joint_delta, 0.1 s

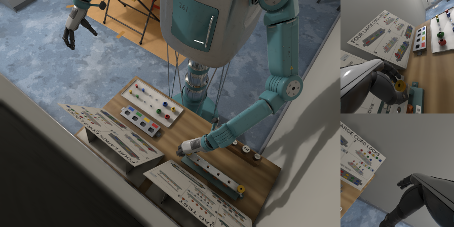R joints 71 87 -81 131 -132 63 -115, 397 -368 341, 0 0 -100, 99 -17 0, 96, tips 15 -12 123, 21 106 124, 4 106 125. L joints 20 38 -35 81 63 -46 -34, 455 251 93, 0 -1 -100, -71 70 -1, 40, tips 15 -19 125, 24 -75 125, 6 -74 125. Torso joints 470. Base. Camera 717 363 974, -36 -30 -88, -61 79 -1

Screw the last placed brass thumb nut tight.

L500504501509498496507499t500500500i500500500m500500500
